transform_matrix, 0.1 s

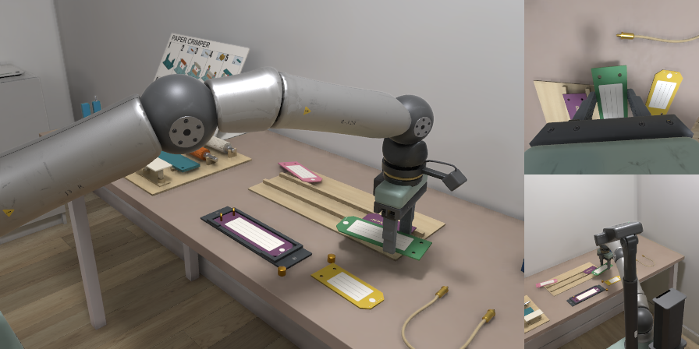R 710 -286 860, 9 0 -100, -99 -15 -8, 57. Base. Camera 41 -652 1315, 62 67 -42, 73 -68 0
matrix: 0.148 -0.985 0.086 0.710 -0.989 -0.149 -0.002 -0.286 0.015 -0.085 -0.996 0.860; gripper: 0.057
base: 0.000 0.000 0.000

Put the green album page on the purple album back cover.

matrix: -0.078 -0.994 0.079 0.704 -0.997 0.078 -0.003 -0.269 -0.004 -0.079 -0.997 0.868; gripper: 0.054
